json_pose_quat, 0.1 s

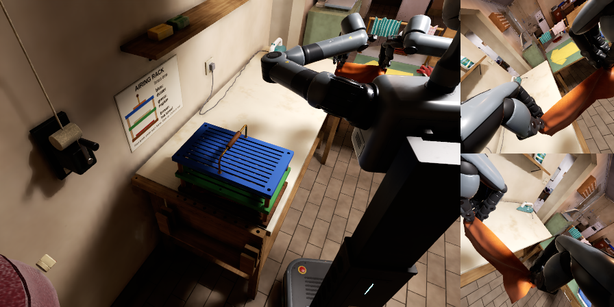R 609 -83 1293, 0 0 -100, 99 12 0, 0, tips 16 35 122, 24 48 124, 6 46 124, -13 48 121. L 612 90 1291, 0 0 -100, -99 11 0, 0, tips 16 -36 123, 24 -48 124, 6 -47 125, -13 -47 121. Base. Camera -645 457 1885, 72 7 -69, 10 -99 0
{"right": {"position": [0.609, -0.083, 1.293], "rotation": [0.001, -0.665, -0.747, 0.000], "gripper": 0.000, "thumb": [0.016, 0.035, 0.122], "index": [0.024, 0.048, 0.124], "middle": [0.006, 0.046, 0.124], "ring": [-0.013, 0.048, 0.121]}, "left": {"position": [0.612, 0.090, 1.291], "rotation": [0.001, 0.668, -0.744, -0.001], "gripper": 0.000, "thumb": [0.016, -0.036, 0.123], "index": [0.024, -0.048, 0.124], "middle": [0.006, -0.047, 0.125], "ring": [-0.013, -0.047, 0.121]}, "base": [0.000, 0.000, 0.000]}

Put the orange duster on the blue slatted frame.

{"right": {"position": [0.610, -0.082, 1.293], "thumb": [0.021, 0.060, 0.112], "index": [0.022, 0.032, 0.116], "middle": [0.006, 0.040, 0.120], "ring": [-0.012, 0.048, 0.121]}, "left": {"thumb": [0.021, -0.063, 0.111], "index": [0.023, -0.031, 0.116], "middle": [0.006, -0.040, 0.120], "ring": [-0.012, -0.047, 0.121]}, "base": [0.000, 0.000, 0.114]}
